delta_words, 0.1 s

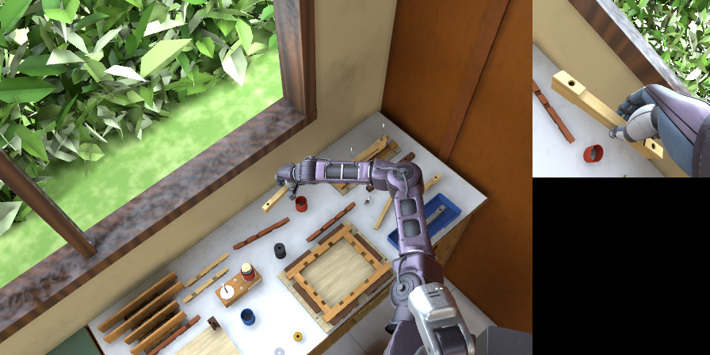R -70 1348 799, 0 100 0, -71 0 70, 11, tips 12 28 106, 19 52 104, 3 52 102, -8 34 55, -18 32 50. Base. Camera 2397, -9 85 53, 99 10 0

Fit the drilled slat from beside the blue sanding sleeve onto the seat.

R away 1 close 11t499513496i500496499m500495498l499500499 B471451483
